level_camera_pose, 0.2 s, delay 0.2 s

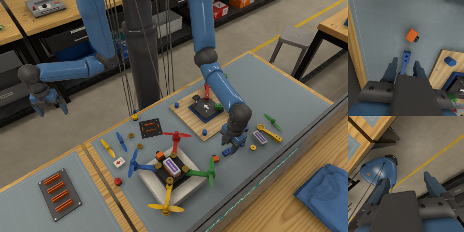R -543 810 666, 0 100 0, -99 0 -13, 94. L 236 865 517, 0 100 -1, -58 1 81, 44. Base. Camera 1720, 0 78 62, 100 0 0
R364703416500600500401500487094 L559716379500600499442501581044 B500500500

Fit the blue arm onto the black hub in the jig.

L559722379500600499443500582044
